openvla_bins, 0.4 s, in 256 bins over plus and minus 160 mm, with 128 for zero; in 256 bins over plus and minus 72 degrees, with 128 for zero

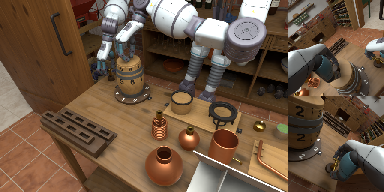R -217 -165 1122, 10 72 69, -52 63 -57, 50, tips 21 23 153, 34 93 155, 9 93 154. L -83 -198 905, 5 76 64, 74 -46 49, 15, tips 21 -36 153, 30 -74 155, 5 -69 154. Base. Camera 654, -6 -77 -64

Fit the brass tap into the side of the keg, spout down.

147 116 120 109 121 139 74 128 128 128 128 128 128 128 128 128 128 128 128 128 128 128 2 128 128 128 128 128 128 128 128 128 128 128 128
